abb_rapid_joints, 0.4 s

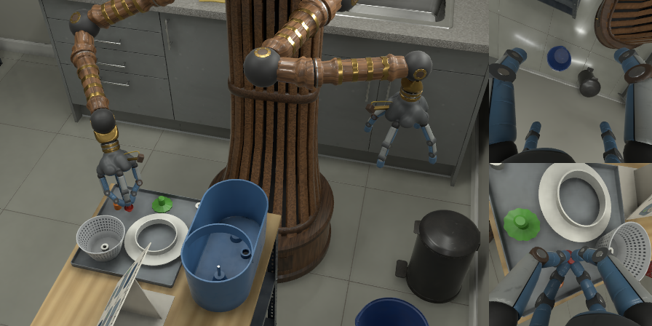R joints 88 68 -116 112 60 -44 87, 607 -382 82, 43 30 -85, 57 -82 0, 9, tips 0 -14 178, 15 0 178, -1 14 178, -14 0 178. L joints -27 89 89 132 -88 -92 -42, 444 480 348, 2 -1 -100, -47 -89 0, 195, tips 0 110 179, 110 0 179, 0 -110 179, -110 0 179. Torso joints 434. Base. Camera 1845 336 1638, -68 -17 -71, -21 98 -3
T_ROB_R: MoveAbsJ [88.5,67.7,-116.2,111.7,60.3,-44.4,86.6], vmax, fine, tool0;
T_ROB_R: g_MoveTo 8.5;
T_ROB_R: Set_thumb [0.0,-14.0,177.7];
T_ROB_R: Set_index [15.4,0.1,177.8];
T_ROB_R: Set_middle [-1.0,14.1,178.0];
T_ROB_R: Set_ring [-13.8,-0.2,177.9];
T_ROB_L: MoveAbsJ [-27.1,88.8,89.2,131.7,-88.4,-92.2,-42.3], vmax, fine, tool0;
T_ROB_L: g_MoveTo 195.4;
T_ROB_L: Set_thumb [0.0,109.8,178.8];
T_ROB_L: Set_index [109.9,0.0,178.8];
T_ROB_L: Set_middle [0.0,-109.8,178.8];
T_ROB_L: Set_ring [-109.8,0.0,178.8];
Set_torso [433.6];
Set_base [0.0,0.0,0.0];

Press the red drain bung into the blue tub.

T_ROB_R: MoveAbsJ [86.7,73.4,-110.0,120.5,63.1,-51.2,94.5], vmax, fine, tool0;
T_ROB_R: g_MoveTo 0.0;
T_ROB_R: Set_thumb [0.0,8.4,162.7];
T_ROB_R: Set_index [-17.6,-0.2,153.7];
T_ROB_R: Set_middle [0.2,-18.6,153.3];
T_ROB_R: Set_ring [18.0,0.6,154.1];
T_ROB_L: MoveAbsJ [-27.0,88.8,89.2,131.6,-88.5,-92.3,-42.2], vmax, fine, tool0;
Set_base [0.0,-0.1,0.0];
